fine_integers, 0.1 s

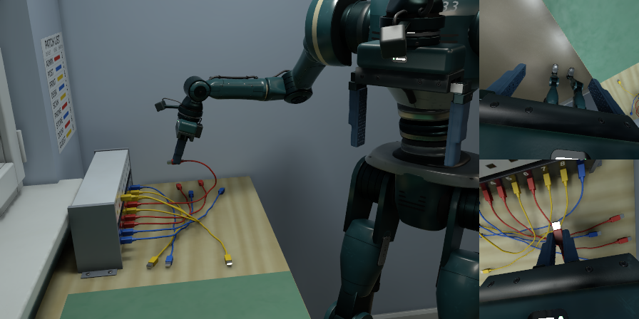R 231 -618 159, 26 -20 -94, -62 -78 -1, 14. L 524 181 426, 0 0 -100, 0 -100 0, 110. Base. Camera 1074 430 615, -68 -65 -33, -68 73 -4
23119,-61803,15922,28301,-9847,4876,1366,52352,18065,42646,31410,8,1,11000,0,0,0

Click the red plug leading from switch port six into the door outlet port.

25708,-66606,15521,28131,-10096,4866,0,52363,18056,42643,31414,14,-5,11000,7,-3,1
